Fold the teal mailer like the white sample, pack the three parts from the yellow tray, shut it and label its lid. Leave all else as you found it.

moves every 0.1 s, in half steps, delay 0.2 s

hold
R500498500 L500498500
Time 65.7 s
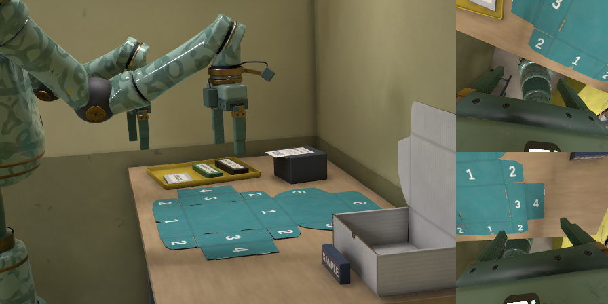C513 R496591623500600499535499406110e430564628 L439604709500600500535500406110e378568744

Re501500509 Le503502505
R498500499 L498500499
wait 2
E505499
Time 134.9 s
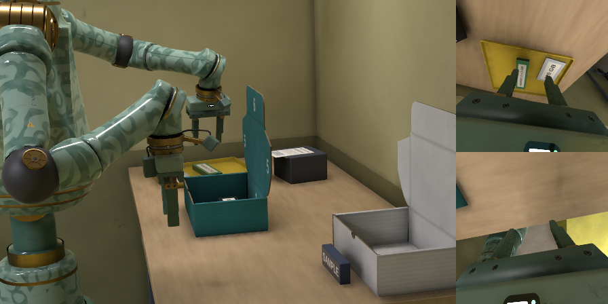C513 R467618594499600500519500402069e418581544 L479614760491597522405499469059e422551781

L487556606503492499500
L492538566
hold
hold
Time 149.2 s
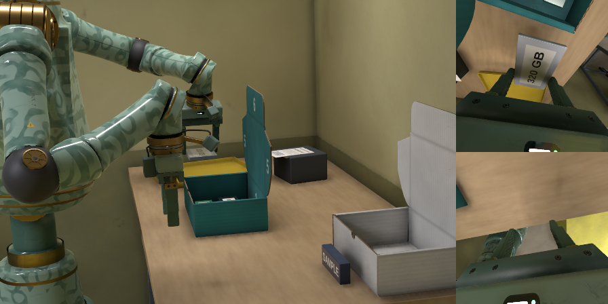C513 R467618594499600500519500402069e419581544 L477614723494597524402499481070e434554771

L540508390499504497500
L543518398499504497500
L543540419
L540562442
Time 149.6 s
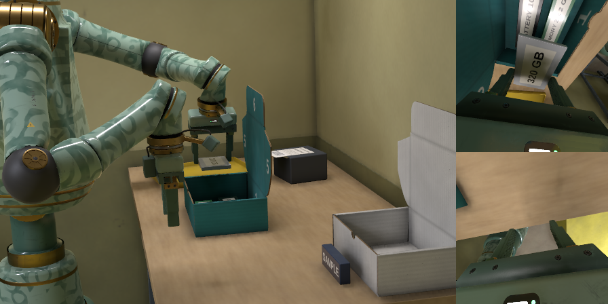C513 R467618594499600500519500402069e419581544 L485615699495597524401499483070e448556750

L526580473
L512584495
L503568504
L501540503498502499510
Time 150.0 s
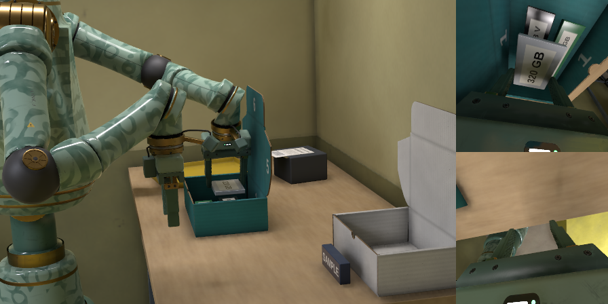C513 R467618594499600500519500402069e419581544 L492629688495597524401499484070e451563732

L498518504500502500506
L499504502
hold
hold
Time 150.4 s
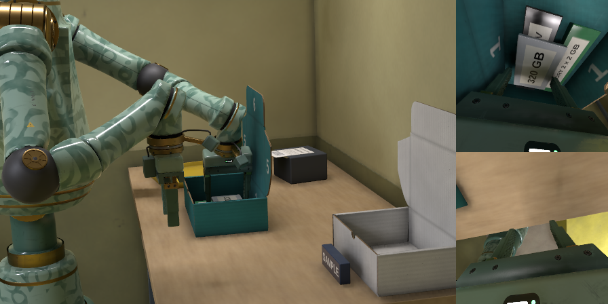C513 R467618594499600500519500402069e419581544 L492636689495597524401499485080e448568729

L499500502
hold
hold
hold
hold
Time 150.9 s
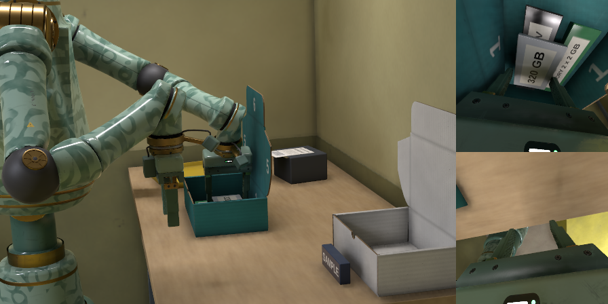C513 R467618594499600500519500402069e419581544 L492636689495597524401499485076e448568730

R525494525507488486500 L494450508498498499494
R551488550518478471500e485558562 L488404518493494496500
R562484562521474466500e479570582 L484400535482486488500
R562482562520472463500e481562587 L482422547469476481500
R564482563520472463500e484550582 L482448559456466472500e423512633
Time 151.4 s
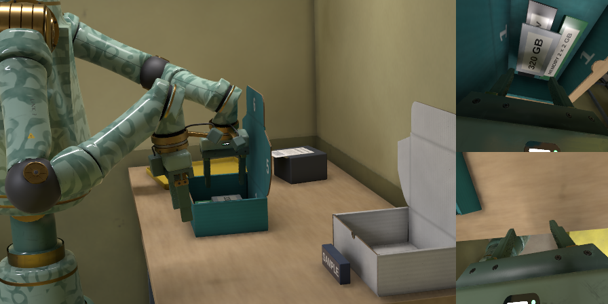C513 R474617601511599509529506405069e417586550 L491624691498598520402501482070e449564736

R564482563520472463500e488540573 L484464569444456466500
R561480564521472461500e492530562 L487470577437452460500
R559480563521472461500e496522550 L488470578436452459500
R560480561520472463500e502516544 L490468578437452457500
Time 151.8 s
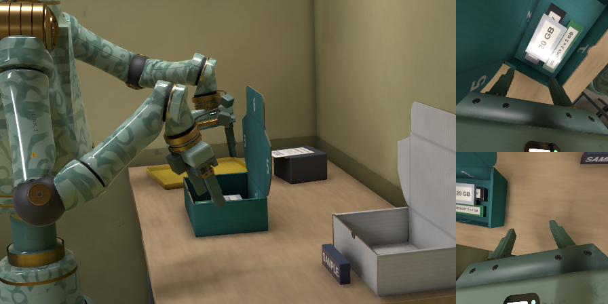C513 R487614614531591528550509414069e415597566 L488614704518598488412511454070e434565763

R560480561519474465500e508512540 L497466573440454459500
R559482563520476467500e513510539 L515470553449462464500
R558484562518478471500e521508538 L536478526460470472500
R556488561515482476500e527506539 L566492487475482482500
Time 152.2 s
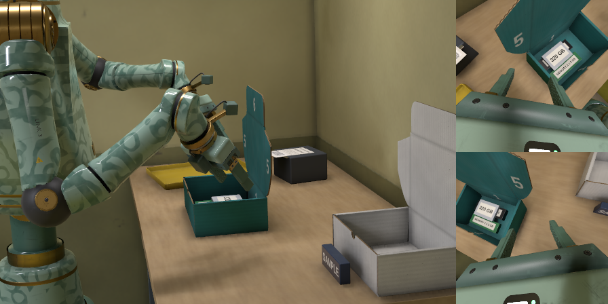C513 R500610628545575548568506427069e415601576 L487607720553575461436506424070e402566783

R551492557510486481500 L582502460489492492500
R533496536507492488500 L560504464
R511498513
R498496504 L499498497
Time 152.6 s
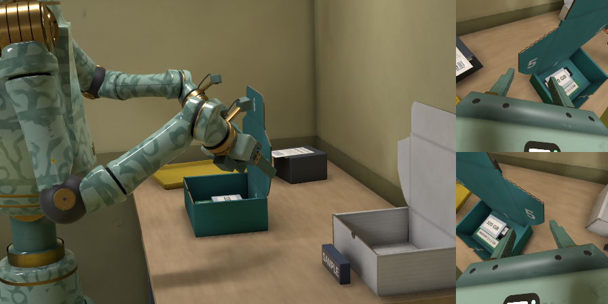C513 R511608640549563560577502436069e421602584 L500606716565562456445499417070e401572780

hold
hold
hold
hold
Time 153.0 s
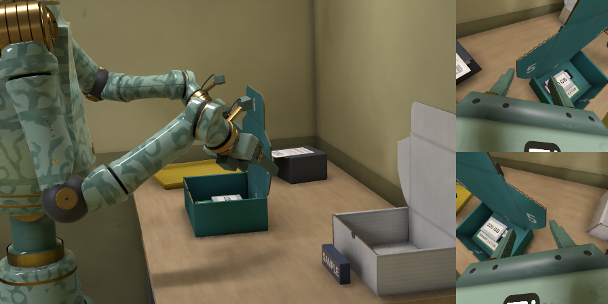C513 R511608641549562561577501437069e422602585 L501606716565562457445500416070e403573778

hold
R516502522 L524502485498498499500
R528504537499500502487 L541504474498498499486
R515498524499502502500 L524500481500498500500
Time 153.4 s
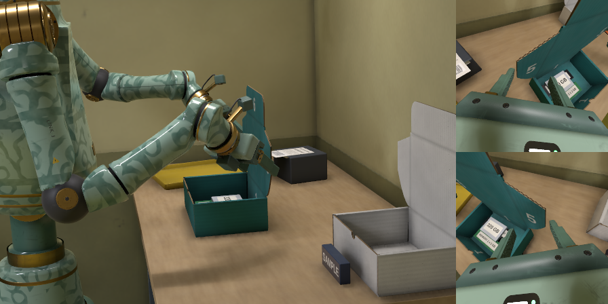C513 R511608642549562561577501437069e422602585 L502606716565562457445500416070e403573778

R489492499500504500479 L489494499502496501466
R471492487500510500500 L469492504501490498500
R469496490500514500476 L469494499501484498490
R482500495500512500500 L482498500500488500490
